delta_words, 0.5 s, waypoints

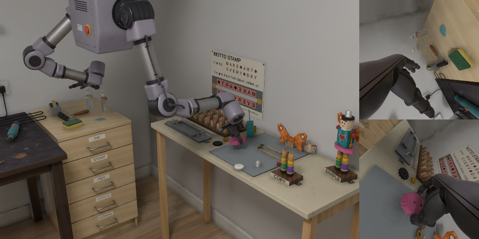R 245 784 1722, 39 91 16, -26 -5 96, 31, tips 13 13 124, 23 75 125, 5 44 71, -11 40 63, -27 38 57. L -570 631 2113, -90 42 10, -22 -24 -95, 96, tips 15 12 123, 26 -105 124, 5 -106 125, -16 -106 122, -40 -102 103. Base. Camera 1643, -1 37 93, 100 3 0

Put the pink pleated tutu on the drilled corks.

R right 38 up 47 near 63 cw 23 close 15t505530494i498471491m500500495r500501495l500501497 L right 0 B500500500
